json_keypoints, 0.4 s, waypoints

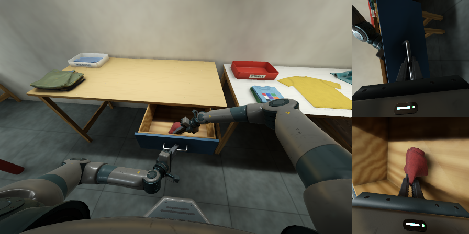R 609 54 642, 1 67 -74, -1 -74 -67, 9. L 467 34 697, 84 -32 -44, -46 0 -89, 12. Base. Head 5 48. Camera 134 7 1354, 66 6 -75, 9 -100 0
{"right": {"points": [607.6, -27.0, 730.6, 608.9, 64.3, 651.4, 608.6, 42.7, 631.8]}, "left": {"points": [366.2, 72.4, 749.4, 459.6, 34.4, 682.5, 474.4, 34.4, 710.6]}, "base": [0.0, 0.0, 0.000], "head": [0.089, 0.838]}

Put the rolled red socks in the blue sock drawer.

{"right": {"points": [607.3, -30.3, 726.6, 608.5, 59.6, 646.2, 608.3, 40.8, 629.1]}, "left": {"points": [363.6, 73.9, 750.6, 459.7, 35.9, 688.6, 469.0, 35.9, 706.3]}}
